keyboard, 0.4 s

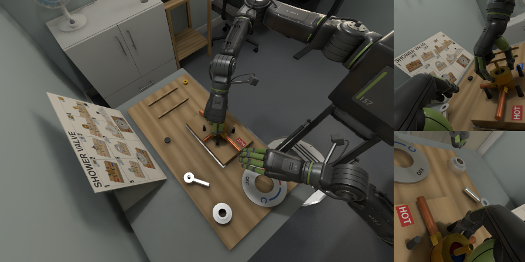R 46 624 350, 1 100 0, -25 0 -97, 49, tips 15 14 124, 25 77 125, 6 78 125, -10 42 57, -22 41 51. L 164 571 190, -32 89 31, 88 41 -26, 96, tips 15 12 123, 21 -106 124, 4 -106 125, -13 -107 122, -28 -104 102. Camera 720, -6 88 46, 100 7 0

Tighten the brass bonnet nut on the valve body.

R> f1 e34 x15 ring 0 1 -1
